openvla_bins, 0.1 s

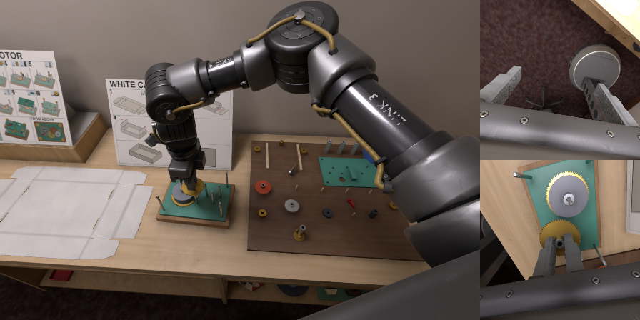R -130 62 628, 0 67 74, 11 -74 66, 14. L -510 210 269, 0 67 75, 96 -22 19, 110. Base. Head -17 48. Camera 652, 0 -67 -75

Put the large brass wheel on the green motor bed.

128 133 133 128 128 128 1 128 128 128 128 128 128 255 128 128 128 128 128
